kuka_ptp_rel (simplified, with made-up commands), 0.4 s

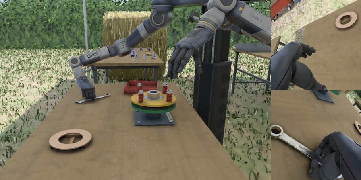R joints 62 57 -78 41 97 -90 -117, 440 -394 -4, -1 7 -100, -2 100 7, 4, tips 18 32 106, 18 60 108, 7 44 70, -10 40 62, -21 39 56. L joints 76 70 -68 121 66 -85 26, 430 270 271, 0 0 -100, -98 17 0, 96, tips 15 12 123, 21 -106 124, 4 -106 125, -13 -107 122, -28 -104 102. Torso joints 643. Base. Camera 1000 750 424, -59 -76 -28, -79 61 -1

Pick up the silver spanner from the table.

R: PTP_REL {A1 1.40, A2 0.71, A3 0.40, A4 3.08, A5 -0.20, A6 -1.22, A7 2.22}
R: GRIP(0.0)
R: SET_thumb({thumb_x -0.1, thumb_y -2.4, thumb_z 0.5})
R: SET_index({index_x -0.1, index_y 2.7, index_z 0.8})
R: SET_middle({middle_x 0.0, middle_y 0.1, middle_z -2.9})
R: SET_ring({ring_x 0.1, ring_y -0.1, ring_z -2.6})
R: SET_little({little_x -0.6, little_y 0.1, little_z -1.7})
L: PTP_REL {A1 0.11, A2 -0.04, A3 0.00, A4 0.06, A5 0.03, A6 0.01, A7 -0.06}
